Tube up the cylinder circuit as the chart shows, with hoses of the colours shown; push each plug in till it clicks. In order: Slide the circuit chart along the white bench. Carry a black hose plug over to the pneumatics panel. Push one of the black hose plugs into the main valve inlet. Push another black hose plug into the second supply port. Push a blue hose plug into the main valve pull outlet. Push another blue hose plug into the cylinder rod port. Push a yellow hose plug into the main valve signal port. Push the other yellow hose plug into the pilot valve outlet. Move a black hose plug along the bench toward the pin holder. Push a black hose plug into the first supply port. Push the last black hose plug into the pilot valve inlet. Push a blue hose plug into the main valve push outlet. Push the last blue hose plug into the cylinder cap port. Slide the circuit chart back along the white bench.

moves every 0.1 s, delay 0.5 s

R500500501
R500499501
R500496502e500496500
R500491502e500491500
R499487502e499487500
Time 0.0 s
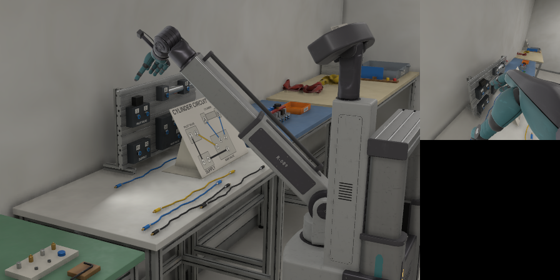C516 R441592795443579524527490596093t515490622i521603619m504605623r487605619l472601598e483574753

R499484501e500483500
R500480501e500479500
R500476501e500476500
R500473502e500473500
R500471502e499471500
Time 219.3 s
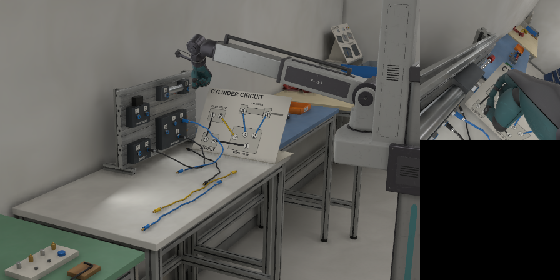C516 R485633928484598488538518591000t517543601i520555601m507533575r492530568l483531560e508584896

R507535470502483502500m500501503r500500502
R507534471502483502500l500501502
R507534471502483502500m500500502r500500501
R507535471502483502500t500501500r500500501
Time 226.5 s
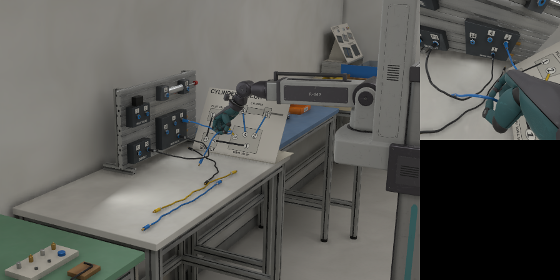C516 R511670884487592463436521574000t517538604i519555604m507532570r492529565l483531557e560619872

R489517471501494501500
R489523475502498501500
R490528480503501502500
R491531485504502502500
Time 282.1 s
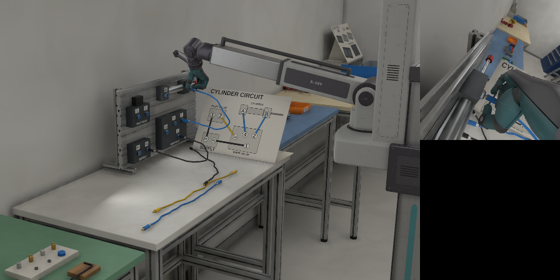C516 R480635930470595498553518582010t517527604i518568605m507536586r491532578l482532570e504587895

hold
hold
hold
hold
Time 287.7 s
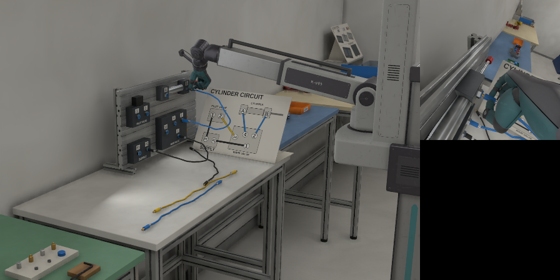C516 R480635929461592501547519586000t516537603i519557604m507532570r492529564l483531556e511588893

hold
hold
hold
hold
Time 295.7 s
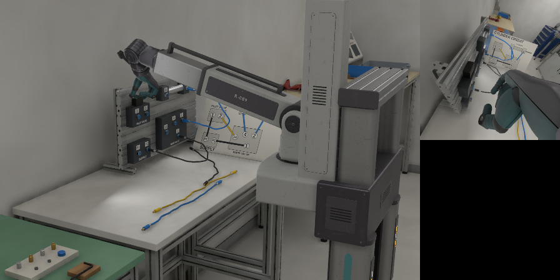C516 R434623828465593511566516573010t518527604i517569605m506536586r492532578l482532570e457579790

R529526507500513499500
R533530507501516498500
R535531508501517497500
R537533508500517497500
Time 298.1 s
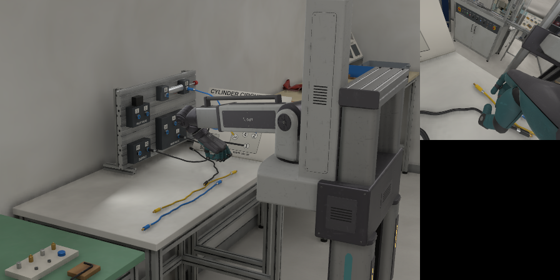C516 R511690845509596525592501460010t518527604i517569605m506536586r492532578l482532570e494636821

hold
hold
hold
hold
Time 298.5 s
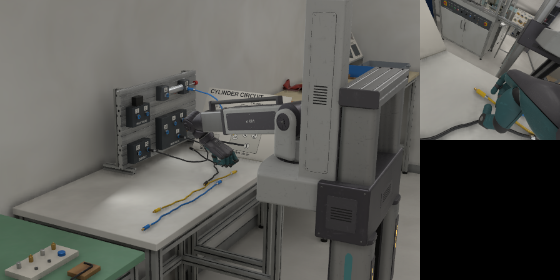C516 R517695846513597522587500450010t518527604i517569605m506536586r492532578l482532570e499642826

hold
R499499500
hold
R499500500
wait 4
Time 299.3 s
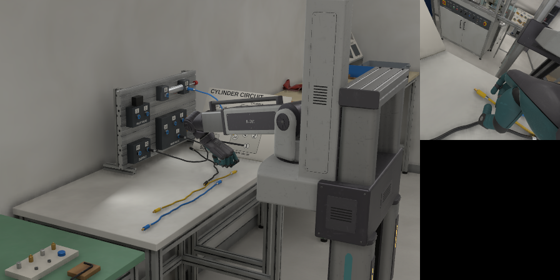C516 R517695846513597522587500450010t518527604i517569605m506536586r492532578l482532570e499642827

hold
R509506501500504500500
R518513502500508500500
R518516501500508500500
R513515501500506499500
R506514501500503499500
R501512501500501500500
R500507501
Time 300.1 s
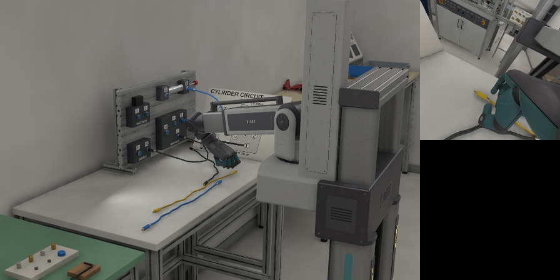C516 R520697846514597522584500446010t518527604i517569605m506536586r492532578l482532570e501643827

R499505501
hold
Ri499501502
Rt499501501
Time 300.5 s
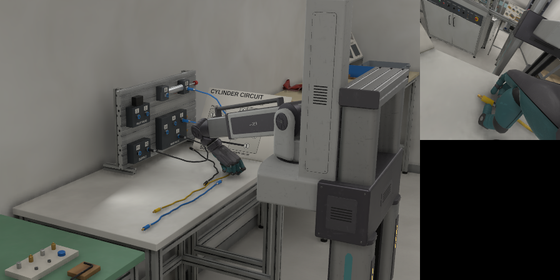C516 R525703846516596521580500440010t518527604i518568604m506536587r492532578l482532570e506649830

Rt500504501i500497502
Ri500497501
Rt500504501
Ri500497501
Rt499502501i500497501
Rt499502501i500497501
Rt499503501i500496501
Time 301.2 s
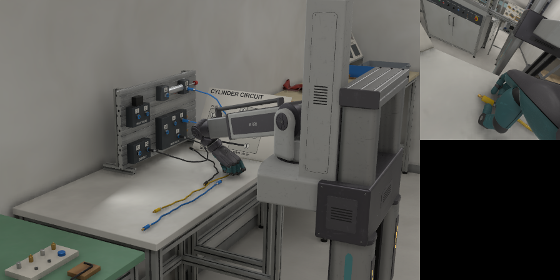C516 R525704846516597521580500440009t518528603i518568604m506536587r492532578l482532570e506649830

Rt499503501i500496500
Rt499503501i500496500
Rt499503501i500496500
Rt499499501i500500501
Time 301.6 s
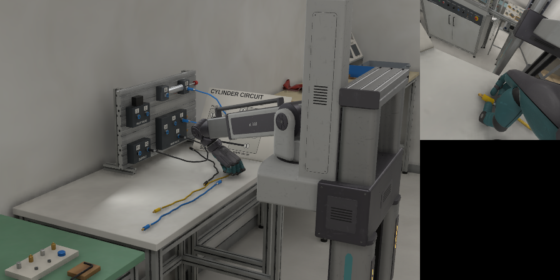C516 R525704846516597521580500440003t518531603i518563604m506536587r492532578l482532570e506649830

Rt500503499i501496498m500499498r500499498l501500499
Rt501509496i502492495m500498496r500499496l501499496
Rt501512495i503489493m500498496l502499496
Rm500498496r500499496l502499496
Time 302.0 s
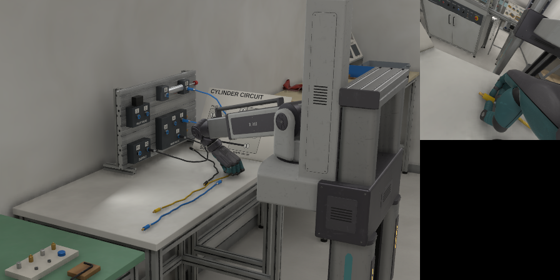C516 R525704847515597521580500440000t518534603i519559603m506536587r492532578l482532570e506649830

Rt500512495i503488493m500498496r500499496l502500496
Rm500499496r500499496l501499496
Rm500499496r500499496l501499496
Rt501514492i503486491m500499496r500499496l501499496
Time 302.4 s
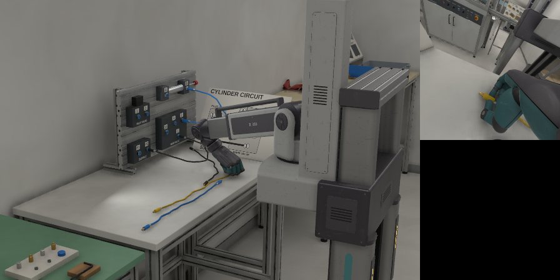C516 R525704846515597521580500440000t519536602i520557603m506535585r492531577l482532569e506650830

R500501500501498498500t501516490i504483488m500499496r500499496
R500498500503496497500t501517489m500499496r500499496l500500498
R500493500506495496500m500499496r500499496l500501498
R499489500508493495500t501516489i503485490m500500496r500500496
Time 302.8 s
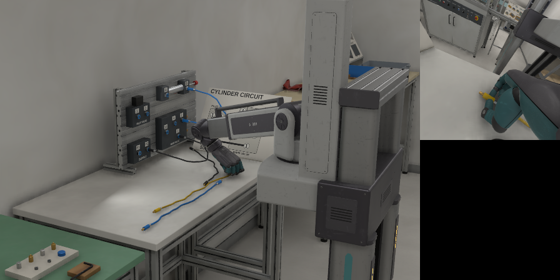C516 R525704847515597521580500440000t519537603i519557603m506533580r492530572l483531563e506649830

R497485501509490494500t501511492i502489493m500500496r500500496l500501498
R495482503509488494500t501507495i502493496r500500496l500500498
R490481507508485496500t501508494i501491495m500500498l500500499
R485481511505482498500t501510493i501489494
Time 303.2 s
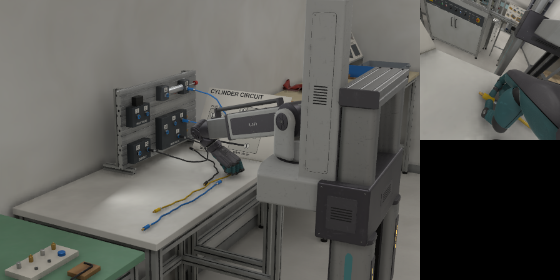C516 R525703847517596524582500443000t518537604i519556603m507532575r492529568l484530559e505650828

R483483513503481499500t501508494i500491495
R483488513502482499500t501510493i502489493l501500501
R483492513501481500500t501512491i503487491m500501500
R482495514501481500500t501514490i503486490
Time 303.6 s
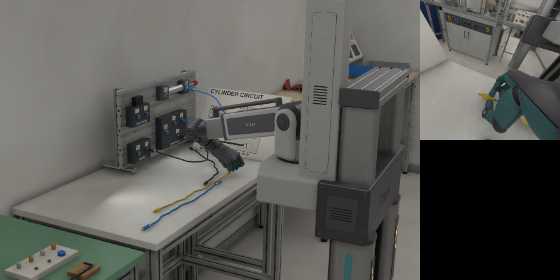C516 R524697848520590538589500455000t518537604i521557603m507532571r492528564l483531556e503647819

R482497514501481500500t502516488i502484488
R483498514502481500500t502518487i503483487
R483499513502481501500
R483500513503481501500i504484488
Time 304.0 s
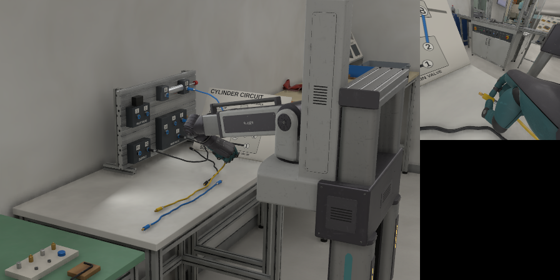C516 R517690853510588547598499481000t518537604i519557604m507532570r492528563l483531556e500642814

R483500513504481501500
R483499513504481502500
R484498513505482502500
R484497514505482503500
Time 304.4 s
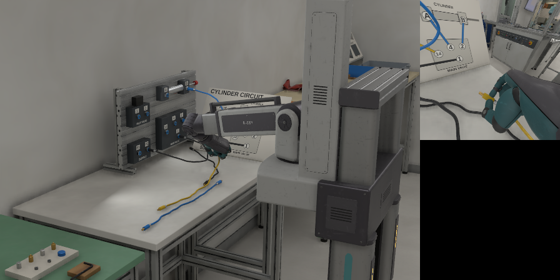C516 R509688859496587549600499510000t518537604i519557603m507533570r492528563l483531556e500640811

R484495514504481503500
R484494514504481503500
R484492515503481502500
R483490515501481501500
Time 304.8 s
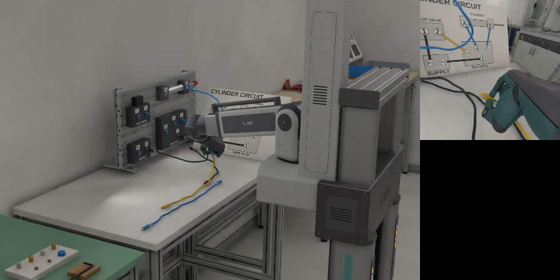C516 R501687865480585549593500538000t518538604i519557603m507533570r492528563l483531556e502641809

R483489515499482499500
R483489515497482497500
R484489515495484494500
R485488514494485491500
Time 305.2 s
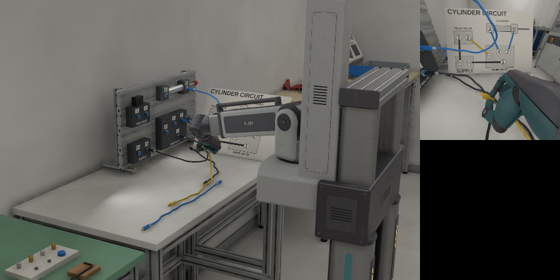C516 R493685871464581547579499562000t518538604i519557603m507533570r492528563l483531556e507641810

R487490511494487490500
R489492509494490489500
R490493508495492489500t502516487i503486490r499501499
R491495507495493489500t502512491i502490494m500500499
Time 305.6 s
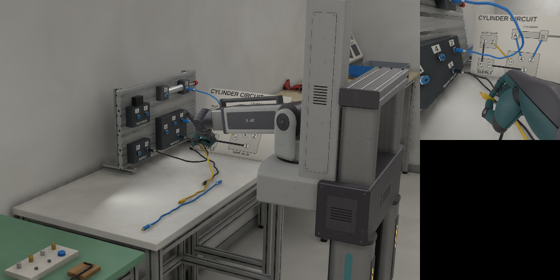C516 R485681877454582534559499581000t518538604i519557603m507533570r492528563l483531556e509637816

R493496506496494490500t501508494i501493497
R494497504497495492500r500500499
R495498503498497493500
R496498503498498494500i502492495
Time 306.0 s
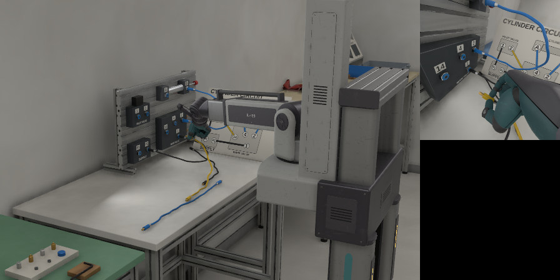C516 R480676881463591518542500591000t518538604i519557603m507533570r492528563l483531556e504629826

hold
hold
hold
hold
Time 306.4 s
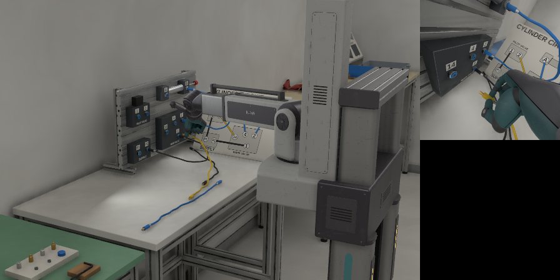C516 R477675883475596509533500594000t519538604i519558604m507532569r492529563l483531556e499625832

hold
hold
hold
hold
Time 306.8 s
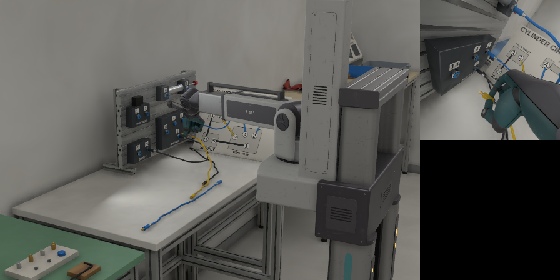C516 R477674884480598507531500595000t519537603i520558604m507532569r492529563l483531556e496624833

hold
hold
hold
hold
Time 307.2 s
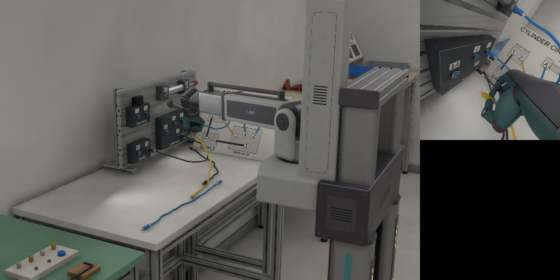C516 R477674884480598507531500595000t519537603i520558604m507532569r492529563l483531556e496624833

hold
hold
hold
hold
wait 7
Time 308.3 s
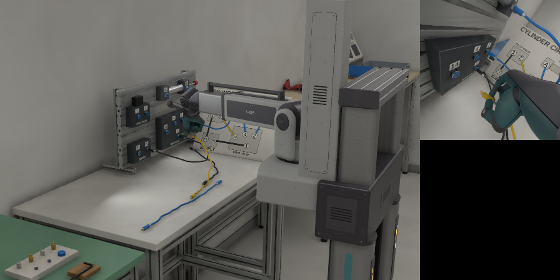C516 R477674884480598507531500595000t519537603i520558604m507532569r492529563l483531556e496624833

hold
hold
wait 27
R492500503499502497500
R484499506498505495500
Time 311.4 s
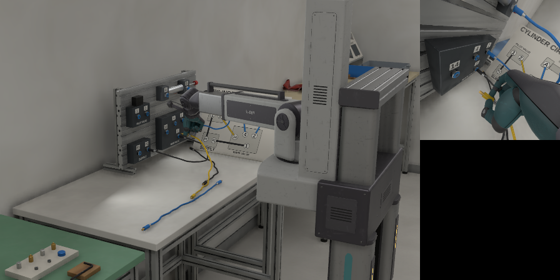C516 R477674884480598507531500595000t519537603i520558604m507532569r492529563l483531556e496624833

R481499507498507494500
R482500507498507494500t501509494i502489493m500500501
R483500506498506495500t501511492i502487491
R485499506498505496500t501513491i503486490
R487499505498503498500t501515489i503485489
R489500504t501517488i504484488
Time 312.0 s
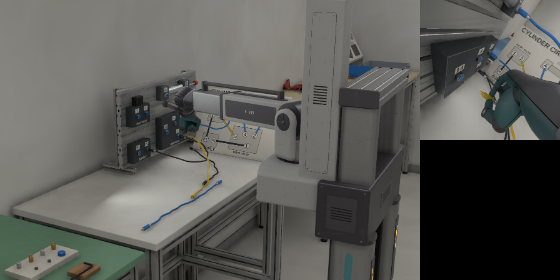C516 R473674885485599506536500593000t519537603i520558604m507532569r492529563l483531556e490623835

R494500503500500500500t501516489i503485489m500500499
R498500501t501511492i502489493
Rt500507495i501493497
Ri501493496
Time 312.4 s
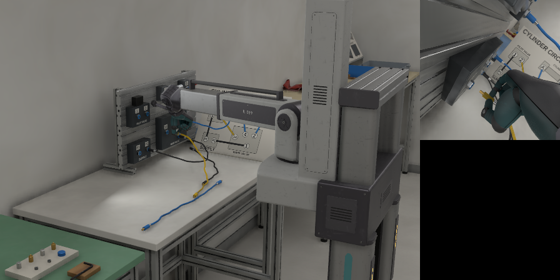C516 R466674888492600504544500590000t519537603i519557604m507532570r492529563l483531556e478623840

hold
Ri502492495
hold
hold
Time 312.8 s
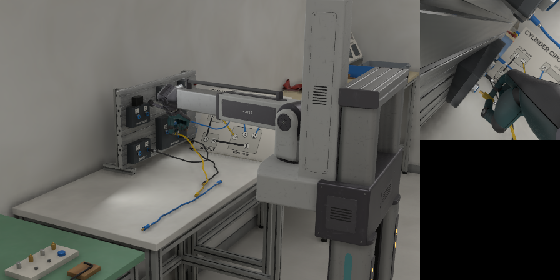C516 R464674889493600504544500590000t519537603i519557603m507532569r492529563l483531556e475623842

hold
hold
hold
hold
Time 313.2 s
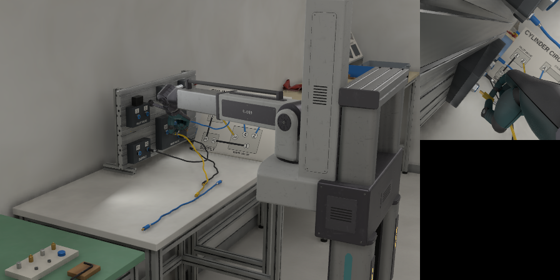C516 R464674889492600504544500590000t519537603i519558604m507532569r492529563l483531556e475623842

hold
hold
hold
hold
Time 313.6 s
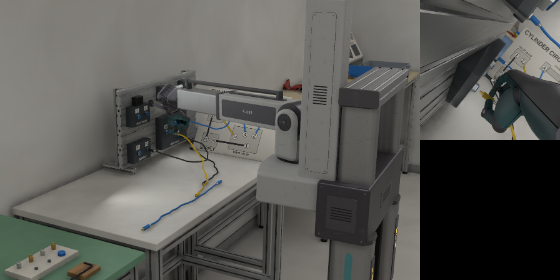C516 R464674889492600504544500590000t519537603i520558604m507532569r492529563l483531556e475623842

hold
hold
hold
hold
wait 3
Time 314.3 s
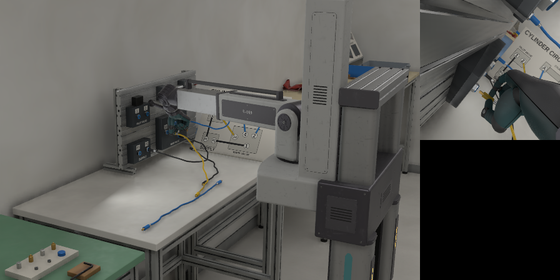C516 R464674889492600504544500590000t519537604i520558604m507532569r492529563l483531556e475623842

hold
R499499501
R498499502
R497499502
R497500502
hold
R498500501
hold
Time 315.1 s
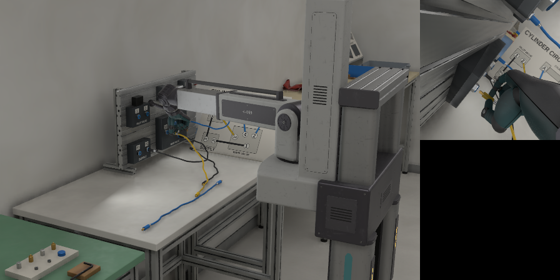C516 R464674889492600504544500590000t519537604i520558604m507532569r492529563l483531556e475623842

R498500501
R498500501
R498500501t501508494i501491495
Rt501511493i501489494
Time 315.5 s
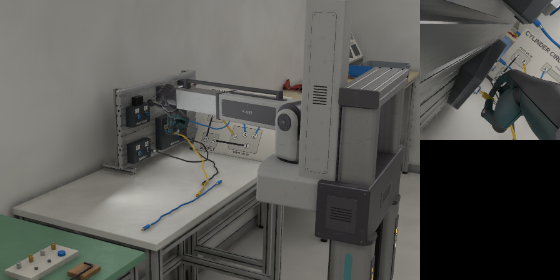C516 R463674889493600504544500590000t519537604i520558604m507532569r492529563l483531556e474622842

R498500501t501512491i501487492
Rt502514490i502486490
Rt502516488i501484489
Rt502518486i502483487
